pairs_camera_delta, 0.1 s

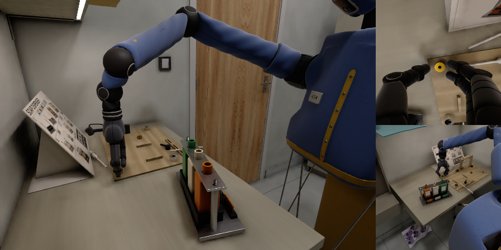R -244 146 707, -1 95 31, -27 -30 92, 38, tips 0 -31 176, 15 30 178, -15 30 178. Base. Camera 401, 0 -95 -31

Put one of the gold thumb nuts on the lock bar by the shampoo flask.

position x=+0 y=+10 z=+3 rotation rx=-0.1 ry=+0.0 rz=+0.1 grip=-4 thumb thumb_x=+0 thumb_y=+6 thumb_z=-1 index index_x=+0 index_y=-5 index_z=-1 middle middle_x=+0 middle_y=-5 middle_z=-1 | base forward=+0 left=+0 turn_left=+0.0
